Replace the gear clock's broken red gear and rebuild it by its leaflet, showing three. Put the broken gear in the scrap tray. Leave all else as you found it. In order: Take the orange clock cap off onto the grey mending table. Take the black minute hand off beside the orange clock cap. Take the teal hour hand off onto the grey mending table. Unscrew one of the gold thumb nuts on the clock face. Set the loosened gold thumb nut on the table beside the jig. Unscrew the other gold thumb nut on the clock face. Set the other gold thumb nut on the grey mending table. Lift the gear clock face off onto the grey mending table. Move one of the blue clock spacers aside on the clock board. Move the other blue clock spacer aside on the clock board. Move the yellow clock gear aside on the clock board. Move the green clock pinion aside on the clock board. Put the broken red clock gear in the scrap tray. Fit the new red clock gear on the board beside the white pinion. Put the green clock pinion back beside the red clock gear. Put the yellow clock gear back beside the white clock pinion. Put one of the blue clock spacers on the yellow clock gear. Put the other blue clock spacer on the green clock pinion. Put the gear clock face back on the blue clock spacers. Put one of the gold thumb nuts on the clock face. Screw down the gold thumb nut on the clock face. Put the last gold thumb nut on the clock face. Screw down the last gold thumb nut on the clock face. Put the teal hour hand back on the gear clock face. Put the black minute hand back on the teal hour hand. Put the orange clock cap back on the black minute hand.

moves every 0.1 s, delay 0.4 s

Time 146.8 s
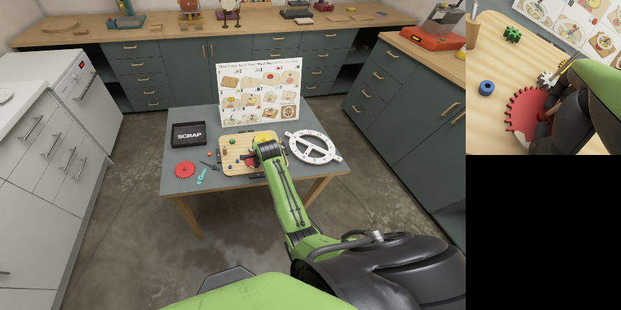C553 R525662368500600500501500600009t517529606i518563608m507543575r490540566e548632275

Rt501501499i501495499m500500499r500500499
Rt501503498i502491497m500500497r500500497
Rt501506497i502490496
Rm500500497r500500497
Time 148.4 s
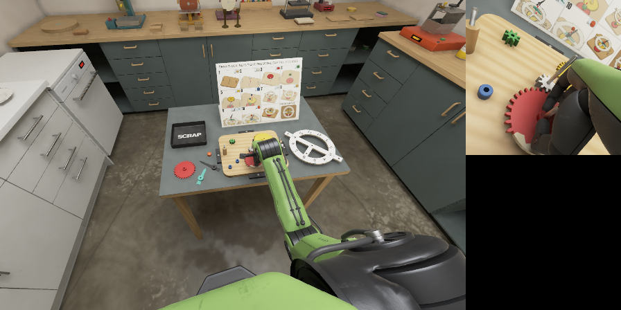C553 R525660368500600500501500600004t518533606i518560609m507544565r490542557e548632276

R500473500
R500481501
R500490501
R500496500
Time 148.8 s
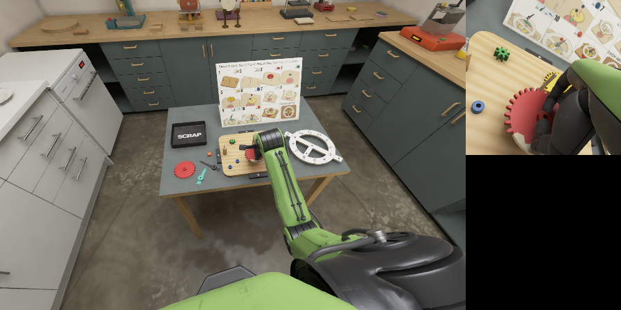C553 R525648368500600500504500600004t518533606i518560609m507544563r490542556e548630280

hold
R500500500500500500500
R500500500 B501500501
B504500509
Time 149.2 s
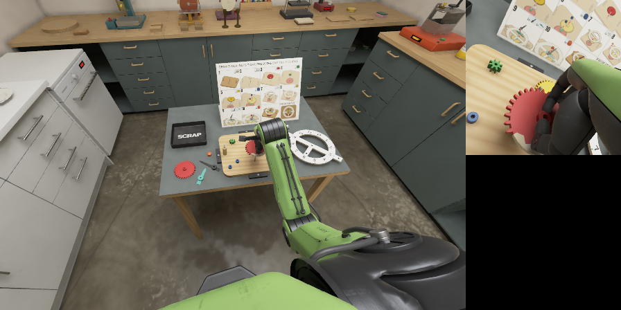C553 R525640368500600500505500600004t518533606i518560609m507545563r490542556e547629284

B512500525
B520501543
R497501503 B528501557
B532502565
